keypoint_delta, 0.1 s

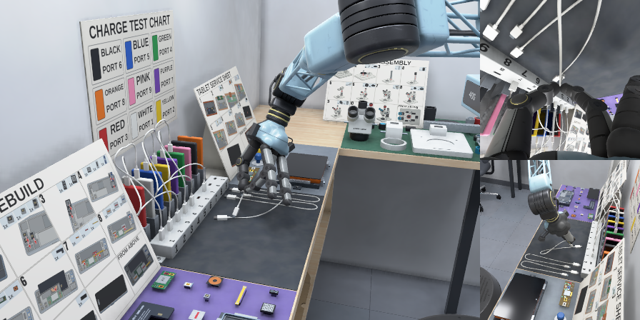R 23 490 1098, -41 86 -30, 59 0 -81, 0, tips 0 -12 175, 30 123 159, 0 10 178, -30 125 157. Base. Camera 574, 0 36 93, 100 -1 0

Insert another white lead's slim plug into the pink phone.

R513499499490499512486498509t500502499i500502498m500498499r500500500 B500500500
